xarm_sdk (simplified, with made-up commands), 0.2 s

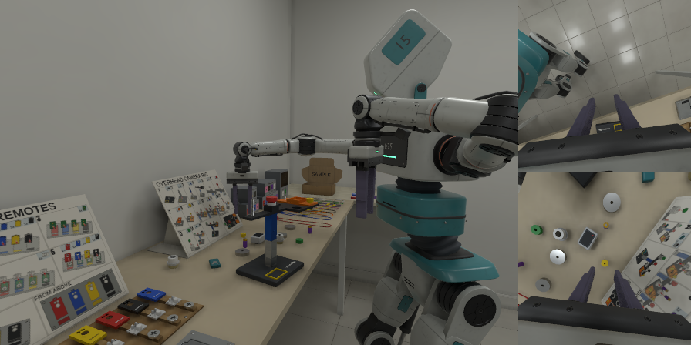R 613 -300 115, -1 0 -100, 100 -9 -1, 46. L 321 221 238, -1 0 -100, 66 75 0, 45. Base. Camera 658 953 429, -9 -99 -12, -100 9 0
right.set_servo_cartesian([612.8, -299.9, 114.8, -179.7, 0.1, 84.9])
right.set_gripper_position(302)
left.set_servo_cartesian([320.9, 221.0, 237.6, -179.8, -0.3, 138.4])
left.set_gripper_position(298)
base.move(0.0, 0.0, 0.0)

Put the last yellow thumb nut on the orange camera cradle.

right.set_servo_cartesian([612.7, -299.9, 74.8, -180.0, -0.1, 84.9])
left.set_servo_cartesian([320.8, 220.9, 237.6, -179.8, -0.3, 138.4])
base.move(0.1, -0.1, 0.0)
